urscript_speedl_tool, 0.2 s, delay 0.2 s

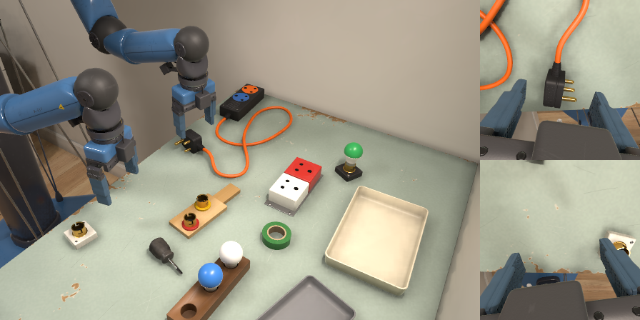R -249 581 637, 0 100 0, -34 0 -94, 94. L -104 578 853, -2 100 7, -75 3 -66, 80. Base. Camera 674, 1 63 78, 100 -2 0

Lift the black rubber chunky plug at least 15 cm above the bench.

speedl(in_tool([0.000, 0.000, 0.000, 0.00, 0.00, 0.00]), a=5) # right
rq_move(0) # right
speedl(in_tool([-0.019, 0.002, 0.114, -0.06, -0.37, -0.01]), a=5) # left
rq_move(38) # left
set_base([0.000, 0.000, 0.00])
